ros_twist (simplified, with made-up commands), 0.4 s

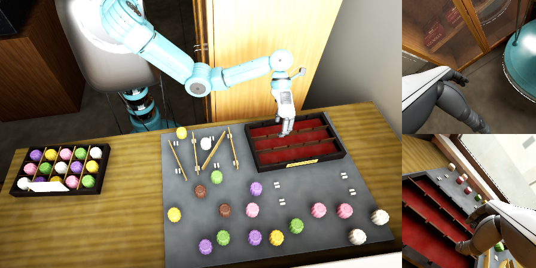R 464 -547 920, -8 -2 -100, -21 -98 4, 46, tips 15 17 125, 21 77 126, 4 78 125. L 41 350 493, -34 0 -94, -94 0 34, 96, tips 15 12 123, 21 -106 124, 4 -106 125. Base. Camera 78 -991 1642, 13 57 -81, 95 -31 -6

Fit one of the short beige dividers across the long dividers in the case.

right_twist: {linear: {x: -0.036, y: 0.005, z: -0.001}, angular: {x: -0.01, y: -0.01, z: 0.32}}
right_gripper: {position: 0.024}
right_thumb: {thumb_x: 0.000, thumb_y: 0.025, thumb_z: 0.000}
right_index: {index_x: 0.000, index_y: -0.030, index_z: 0.000}
right_middle: {middle_x: 0.000, middle_y: -0.032, middle_z: 0.000}
left_twist: {linear: {x: 0.000, y: 0.000, z: 0.000}, angular: {x: 0.00, y: 0.00, z: 0.00}}
left_gripper: {position: 0.096}
left_thumb: {thumb_x: 0.000, thumb_y: 0.000, thumb_z: 0.000}
left_index: {index_x: 0.000, index_y: 0.000, index_z: 0.000}
left_middle: {middle_x: 0.000, middle_y: 0.000, middle_z: 0.000}
cmd_vel: {linear: {x: 0.000, y: 0.000}, angular: {z: 0.000}}
